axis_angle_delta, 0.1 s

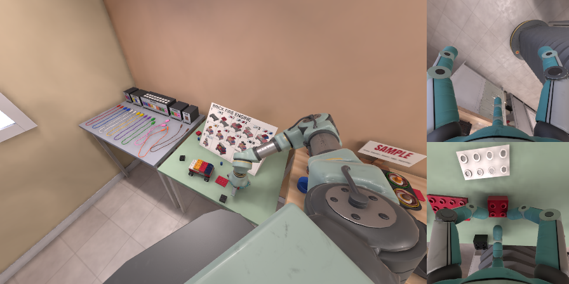R 339 -330 15, 0 0 -100, -100 -7 0, 33, tips 0 -26 133, 21 13 132, -19 11 132. L 270 408 429, 0 0 -100, 26 -97 0, 142, tips 0 82 147, 71 -41 147, -71 -41 147. Base. Head -31 45. Camera 94 -41 725, 60 -36 -71, -51 -86 0

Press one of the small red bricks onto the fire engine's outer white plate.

right position: 0.6 0.2 0.6; rotation: -0.01 0.04 -1.00 1.5; gripper: 2.8; thumb: 0.0 0.3 -0.1; index: -0.2 -0.2 -0.1; middle: 0.2 -0.1 0.0
left position: 0.0 0.0 0.0
base: 0.0 0.0 0.0
